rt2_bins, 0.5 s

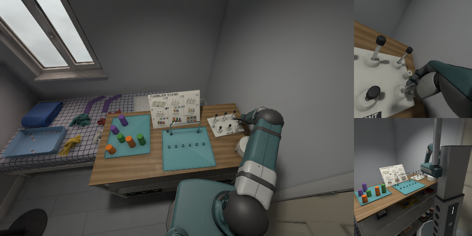R 721 -206 75, 0 0 -100, 95 -32 0, 0, tips 15 40 124, 24 56 126, 6 52 124. Base. Camera 13 188 959, 60 12 -79, 20 -98 0

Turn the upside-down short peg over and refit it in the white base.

0 125 129 117 128 128 128 255 127 126 129 128 128 128 128 130 129 128 128 128
